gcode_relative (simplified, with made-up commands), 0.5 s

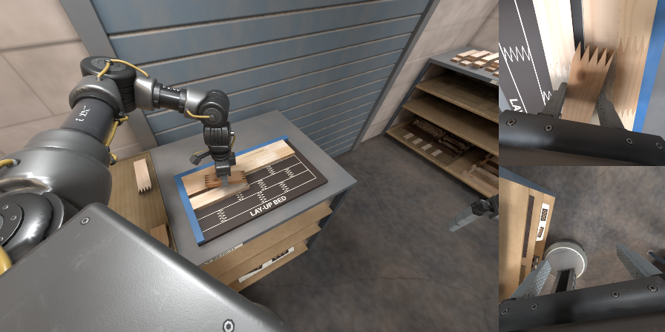R 506 -330 230, 0 0 -100, 0 -100 0, 110. L 468 334 71, -1 0 -100, 77 63 0, 47. Base. Head 29 49. Camera 119 38 645, 58 32 -75, 48 -88 0

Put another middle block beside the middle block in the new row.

T2 G91 G1 X78.3 Y-80.2 Z-0.4 A0.1 B-0.3 C12.0 S32.8
